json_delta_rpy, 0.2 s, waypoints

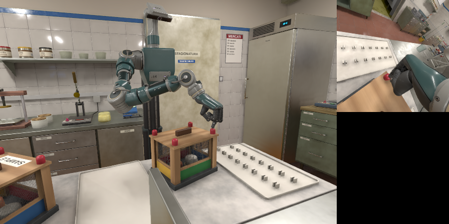R 556 111 205, 1 1 -100, 71 71 1, 0, tips 21 44 80, 18 46 124, 6 43 74, -10 40 66, -22 39 60. Base. Camera 1166 -285 406, -93 31 -19, 32 95 -2

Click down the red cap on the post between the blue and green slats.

{"arm": {"position": {"x": -0.7, "y": -8.2, "z": -26.0}, "rotation": {"roll": -0.7, "pitch": 0.7, "yaw": -0.5}, "thumb": {"thumb_x": 0.1, "thumb_y": 0.7, "thumb_z": -0.3}, "index": {"index_x": -0.6, "index_y": 3.9, "index_z": 1.2}, "middle": {"middle_x": 0.1, "middle_y": 0.3, "middle_z": 0.8}, "ring": {"ring_x": 0.0, "ring_y": -0.1, "ring_z": 0.8}, "little": {"little_x": 0.3, "little_y": 0.0, "little_z": 0.0}}, "base": {"forward": -0.1, "left": 0.4, "turn_left": 0.0}}
